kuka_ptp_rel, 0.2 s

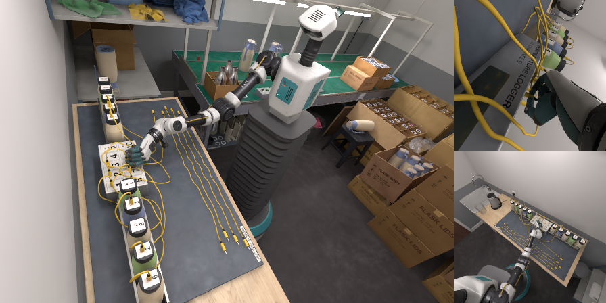R joints 46 3 53 38 -27 -119, 786 -237 120, 88 -39 -26, 39 92 -3, 0, tips 17 39 105, 18 58 108, 7 45 62, -11 43 56, -22 42 51. Torso joints 427. Base. Camera 1065 404 870, -62 -39 -68, -68 70 21

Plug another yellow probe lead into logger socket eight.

PTP_REL {A1 0.28, A2 0.66, A3 -0.65, A4 3.56, A5 0.19, A6 -0.17}
